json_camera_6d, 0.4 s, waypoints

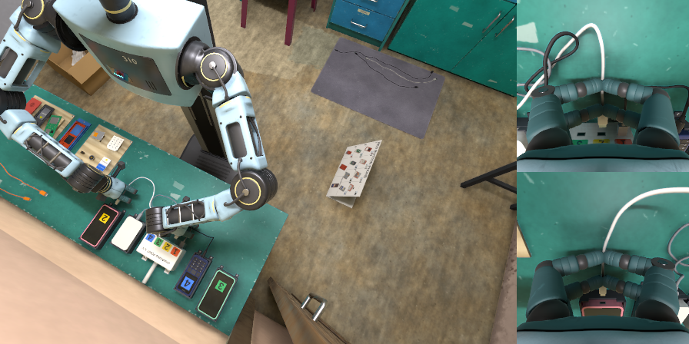R -490 74 990, 5 26 97, 89 43 -16, 0, tips 19 -5 109, 19 7 109, -19 6 108, -19 -6 108. L -260 186 952, 7 24 97, 88 44 -17, 0, tips 19 5 110, 19 -7 110, -19 -6 107, -19 6 107. Base. Camera 1774, -1 -32 -95
{"right": {"position": [-0.490, 0.074, 0.990], "rotation": [0.452, -0.868, 0.206, 0.891, 0.426, -0.159], "gripper": 0.000, "thumb": [0.019, -0.005, 0.109], "index": [0.019, 0.007, 0.109], "middle": [-0.019, 0.006, 0.108], "ring": [-0.019, -0.006, 0.108]}, "left": {"position": [-0.260, 0.186, 0.952], "rotation": [0.468, -0.865, 0.180, 0.881, 0.441, -0.170], "gripper": 0.000, "thumb": [0.019, 0.005, 0.110], "index": [0.019, -0.007, 0.110], "middle": [-0.019, -0.006, 0.107], "ring": [-0.019, 0.006, 0.107]}, "base": [0.000, 0.000, 0.000]}

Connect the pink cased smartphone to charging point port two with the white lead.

{"right": {"position": [-0.490, 0.075, 0.991], "rotation": [0.449, -0.869, 0.208, 0.892, 0.424, -0.157], "gripper": 0.000, "thumb": [0.019, 0.002, 0.104], "index": [0.019, -0.003, 0.102], "middle": [-0.019, -0.003, 0.102], "ring": [-0.019, 0.002, 0.102]}, "left": {"position": [-0.260, 0.187, 0.954], "rotation": [0.469, -0.864, 0.184, 0.881, 0.441, -0.174], "gripper": 0.000, "thumb": [0.019, -0.004, 0.103], "index": [0.019, 0.005, 0.101], "middle": [-0.019, -0.001, 0.103], "ring": [-0.019, 0.001, 0.103]}, "base": [0.000, 0.000, 0.000]}
